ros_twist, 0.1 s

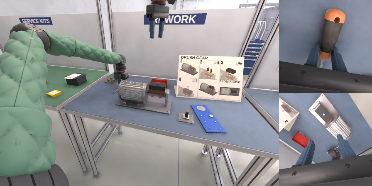R 732 362 406, 0 1 -100, -98 22 0, 54. L 792 678 16, 0 0 -100, 12 -99 0, 27. Base. Camera 138 60 449, 72 49 -49, 56 -83 0

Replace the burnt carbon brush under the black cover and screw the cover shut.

right_twist: {linear: {x: -0.011, y: -0.081, z: -0.009}, angular: {x: 0.00, y: 0.00, z: 0.00}}
right_gripper: {position: 0.054}
left_twist: {linear: {x: 0.004, y: -0.016, z: 0.156}, angular: {x: 0.01, y: -0.18, z: 0.00}}
left_gripper: {position: 0.000}
cmd_vel: {linear: {x: 0.000, y: 0.000}, angular: {z: 0.00}}
